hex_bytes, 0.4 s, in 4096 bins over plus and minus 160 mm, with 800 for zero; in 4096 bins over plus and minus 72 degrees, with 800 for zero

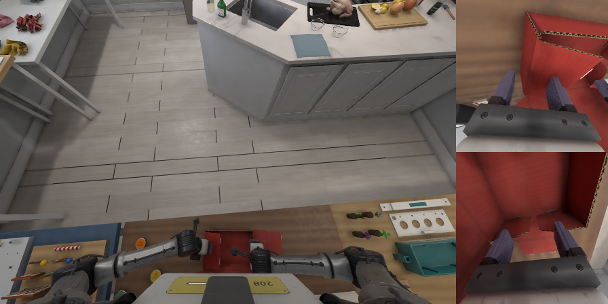R 121 838 -177, -1 100 0, 2 0 100, 74. L -113 826 -162, 25 93 -28, 96 -26 -1, 58. Base. Head 0 69. Camera 924, 0 93 36, 100 0 0

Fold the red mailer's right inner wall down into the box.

80080080080080080036783083D8A28137FF800579800800800800800
